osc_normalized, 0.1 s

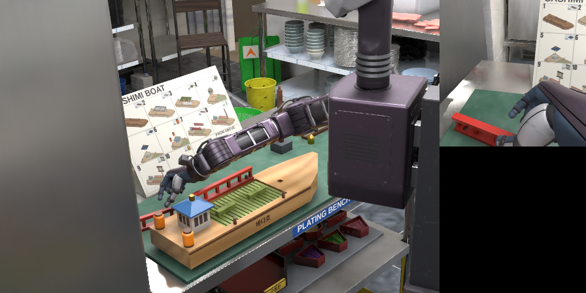R 591 -25 900, 32 51 -79, 84 -54 0, 16, tips 13 19 105, 13 60 105, 5 36 62, -8 34 55, -18 32 50. Base. Camera -238 1085 1673, 46 -78 -42, -88 -47 -7

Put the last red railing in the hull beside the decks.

[0.003, 0.000, -0.041, 0.000, 0.000, 0.000, 0.60, 0.000, 0.000, 0.000, 0.000, 0.000, 0.000, 0.000, 0.000, 0.000, 0.000, 0.000, 0.000, 0.000, 0.000, 0.000, 0.000, 0.000, 0.000]
